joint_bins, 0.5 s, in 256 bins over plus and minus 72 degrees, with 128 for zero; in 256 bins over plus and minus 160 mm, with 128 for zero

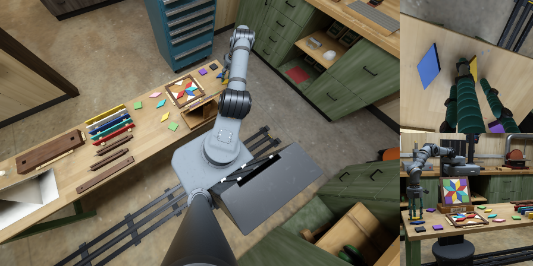R joints 49 -7 75 57 -15 56 -29, 523 -439 23, 0 0 -100, -47 -88 0, 56. Torso joints 811. Base. Camera -12 139 839, 31 -19 -93, -52 -85 0

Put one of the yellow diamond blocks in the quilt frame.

128 128 128 128 128 128 128 76 128 128 128 128
